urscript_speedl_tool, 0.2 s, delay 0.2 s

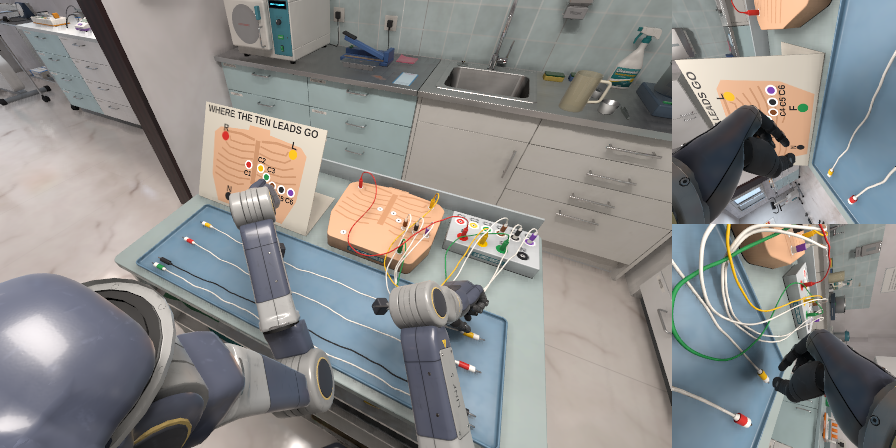R 272 562 270, 55 80 -24, 40 0 92, 3, tips 15 34 124, 16 60 125, 6 44 74, -10 40 66, -21 39 60. L -220 484 530, -71 59 39, -57 -17 -80, 3, tips 15 -34 124, 15 -61 126, 7 -44 74, -10 -40 66, -22 -39 59. Base. Camera 618, 0 71 70, 100 0 0

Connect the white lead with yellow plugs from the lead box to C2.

speedl(in_tool([0.001, 0.000, -0.001, 0.00, 0.00, 0.00]), a=5) # right
rq_move(248) # right
set_thumb([0.000, 0.000, 0.000]) # right
set_index([0.000, 0.000, 0.000]) # right
set_middle([0.000, 0.000, 0.000]) # right
set_ring([0.000, 0.000, 0.000]) # right
set_little([0.000, 0.000, 0.000]) # right
speedl(in_tool([-0.072, 0.034, 0.222, 0.00, 0.32, -0.24]), a=5) # left
rq_move(247) # left
set_thumb([0.000, 0.000, 0.000]) # left
set_index([0.000, 0.000, 0.000]) # left
set_middle([0.000, 0.000, 0.000]) # left
set_ring([0.000, 0.000, 0.000]) # left
set_little([0.000, 0.000, 0.000]) # left
set_base([0.000, 0.000, 0.00])
